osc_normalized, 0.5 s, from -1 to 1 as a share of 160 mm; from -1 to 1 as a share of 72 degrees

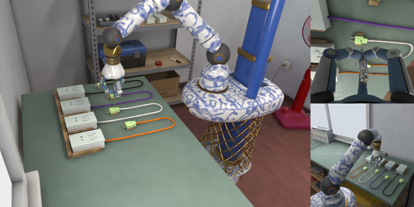R 570 4 93, -2 -3 -100, -91 41 0, 7, tips 0 -9 130, 9 6 130, -11 8 130. Base. Camera 831 964 686, -36 -76 -54, -92 40 5

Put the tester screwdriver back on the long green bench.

[0.000, 0.001, -0.006, 0.000, -0.002, -0.135, 0.74, 0.000, 0.000, 0.000, 0.000, 0.000, 0.000, 0.000, 0.000, 0.000, 0.000, 0.000, 0.000]
